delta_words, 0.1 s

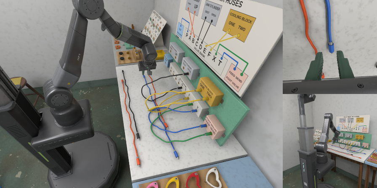R 28 577 847, -8 90 43, -98 1 -20, 25. Base. Camera 1439, 0 68 74, 100 0 0

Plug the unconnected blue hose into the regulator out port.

R left 1 down 4 away 3 ccw 1 B500500500
